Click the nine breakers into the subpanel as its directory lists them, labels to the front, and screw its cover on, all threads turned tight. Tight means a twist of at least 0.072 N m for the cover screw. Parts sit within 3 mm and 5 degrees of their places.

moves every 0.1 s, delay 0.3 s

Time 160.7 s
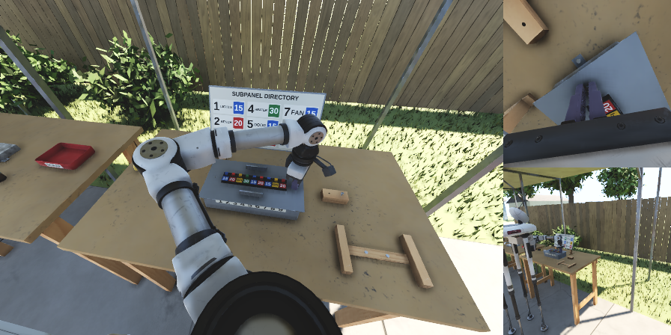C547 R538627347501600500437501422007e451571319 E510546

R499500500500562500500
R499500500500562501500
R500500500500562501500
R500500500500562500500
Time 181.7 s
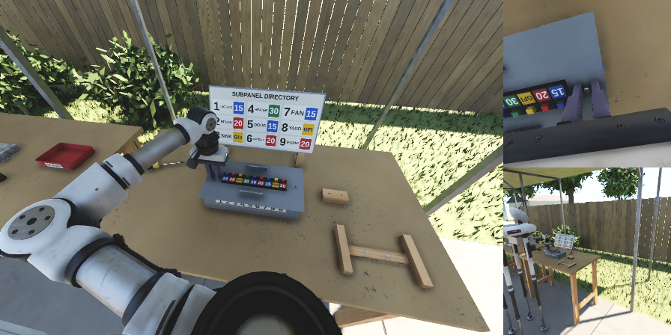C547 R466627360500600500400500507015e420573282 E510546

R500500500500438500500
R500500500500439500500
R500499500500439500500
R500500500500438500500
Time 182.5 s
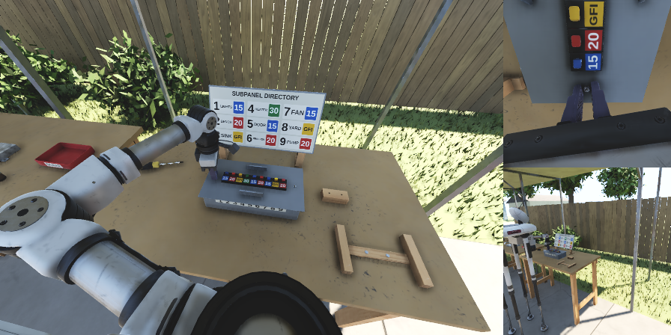C547 R466627360500600500516500401015e420567282 E510546

R500500500500438500500
R500500500500438500500
R500500500500438500500
R500500500500439500500
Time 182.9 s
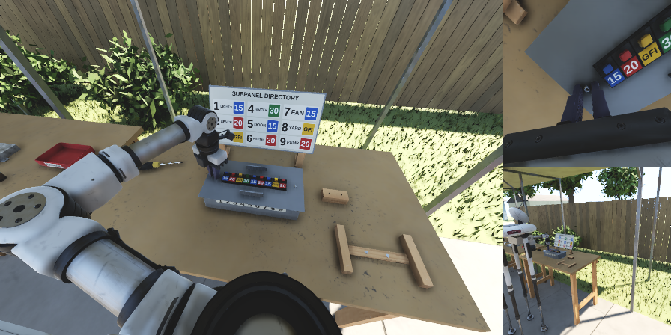C547 R466627360500600500587500451015e421565282 E510546

R500500500500439500500
R500500500500438500500
R501500500500438500500e502491500
R500500500500439500500
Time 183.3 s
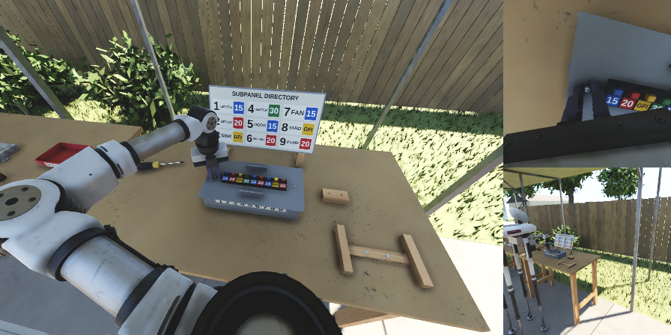C547 R466627360500600500593500537015e421560281 E510546

R500500500500439500500
R500500500500438500500
R501500500500438500500
R500500500500442500500
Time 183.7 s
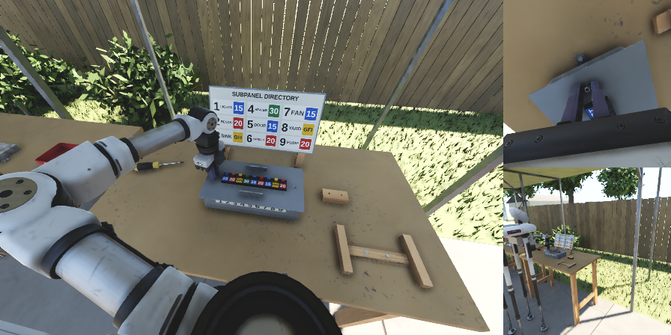C547 R466628360500600500529500596015e422556281 E510546

R500500500499463500500
hold
R500500500500498500500
hold
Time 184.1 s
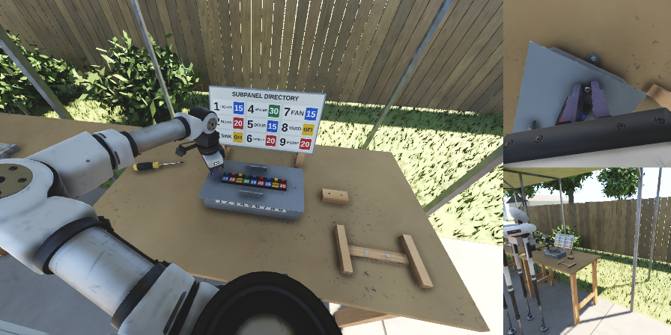C547 R466628360500600500444500583015e425550281 E510546

hold
R500500500500501500485
hold
R500500500500500500500
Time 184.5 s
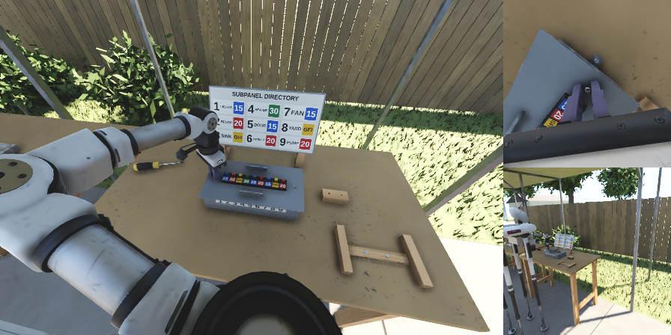C547 R466628360500600500434500575015e425549282 E510546

hold
hold
hold
R500500500500504500500
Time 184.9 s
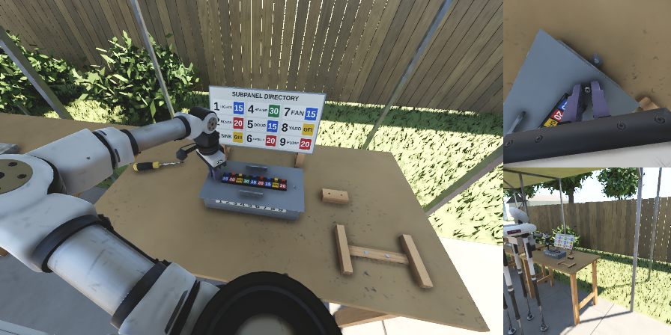C547 R466628360500600500435500576015e425549282 E510546

R500500500500525500500e496510499
R500500500500547500500
R500500500500559500500
R500500500500561500500
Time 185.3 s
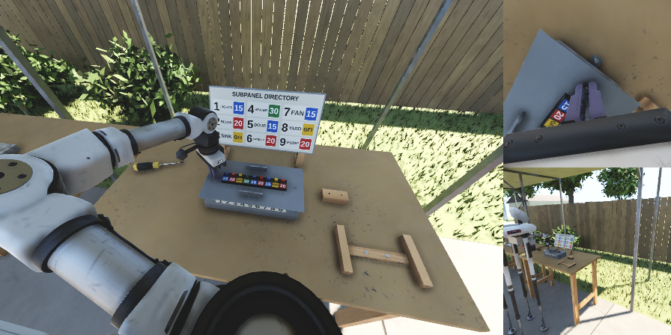C547 R466628360500600500436500577008e425549282 E510546

R500500500500562500500
R500500500500562500500
R500500500500562500500
R500500499500561500500
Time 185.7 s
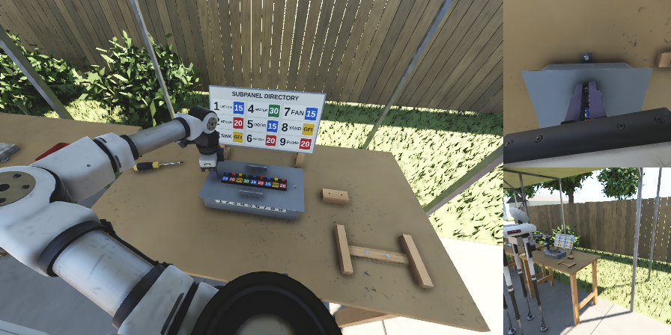C547 R466627360500600500508500600008e423555281 E510546

R500500499500561500500
R500500499500562500500
R500500499500562500500e497514500
R500500500500562500500
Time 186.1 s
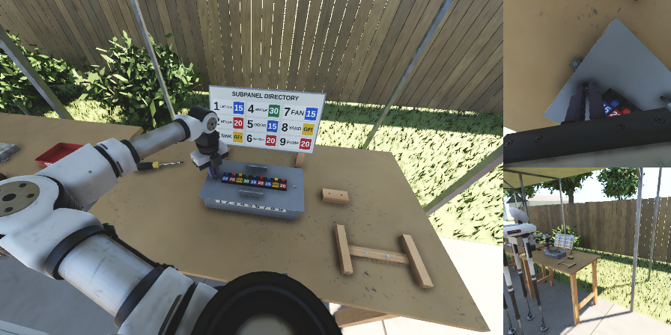C547 R466627360500600500583500556008e422559281 E510546

R500500500500561500500
R500500499500561500500
R500500499500562500500
R500500499500562500500
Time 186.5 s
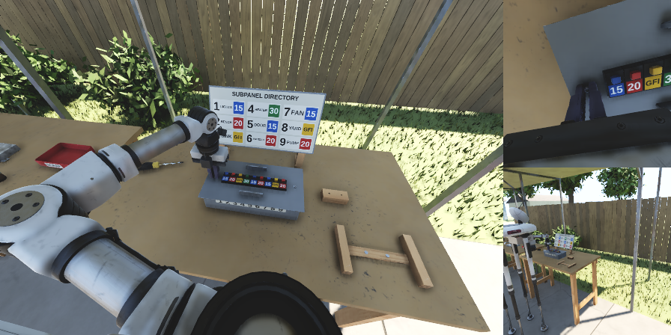C547 R466628360500600500595500469008e421565281 E510546

R500500500500562500500
R500500500500562500500
R500500500500561500500
R500500500500561500500
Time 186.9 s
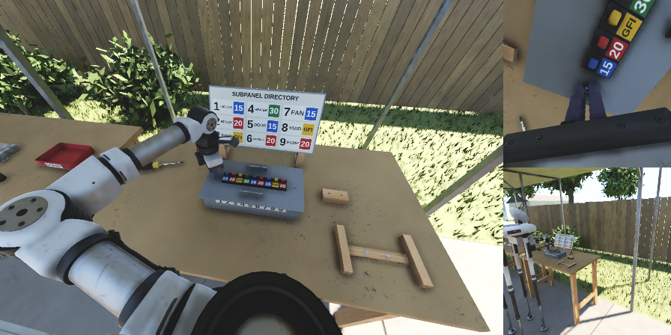C547 R466628360500600500536500407008e420568281 E510546

R500500500500562500500
R500500500500562500500
R500500500501562500500
R500500500501562500500
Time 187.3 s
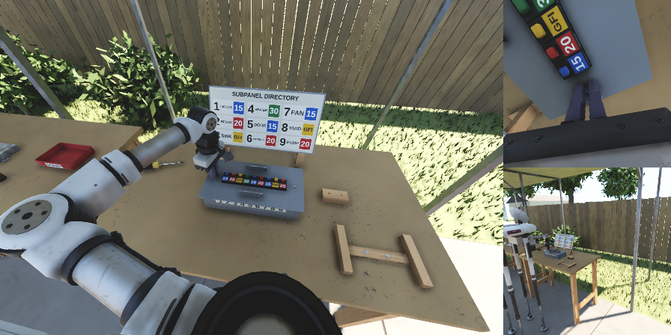C547 R466628360500600500449500414008e420570282 E510546

R500500500500561500500
R500500500500557500500
R500500500500537500500
hold
